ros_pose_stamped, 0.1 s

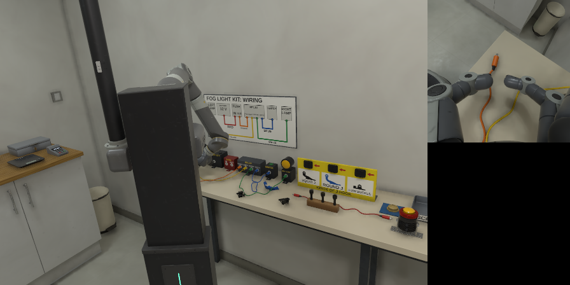R 568 63 53, 13 73 -67, 99 -5 13, 17, tips 0 -21 158, 30 125 157, 0 19 161, -30 124 157. Base. Camera -985 -242 733, 95 9 -31, 6 -99 -10
pose: {position: {x: 0.5675, y: 0.0633, z: 0.0531}, orientation: {x: -0.645, y: -0.648, z: -0.333, w: 0.230}}
gripper: {position: 0.0165}
thumb: {thumb_x: 0.0000, thumb_y: -0.0213, thumb_z: 0.1582}
index: {index_x: 0.0303, index_y: 0.1248, index_z: 0.1568}
middle: {middle_x: 0.0000, middle_y: 0.0185, middle_z: 0.1607}
ring: {ring_x: -0.0303, ring_y: 0.1244, ring_z: 0.1572}
base: {forward: 0.0000, left: 0.0000, turn_left: 0.000}

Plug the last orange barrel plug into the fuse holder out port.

pose: {position: {x: 0.5678, y: 0.0723, z: 0.0470}, orientation: {x: -0.646, y: -0.648, z: -0.333, w: 0.229}}
thumb: {thumb_x: 0.0000, thumb_y: -0.0210, thumb_z: 0.1584}
middle: {middle_x: 0.0000, middle_y: 0.0186, middle_z: 0.1606}
ring: {ring_x: -0.0303, ring_y: 0.1245, ring_z: 0.1571}
base: {forward: 0.0001, left: 0.0000, turn_left: 0.000}
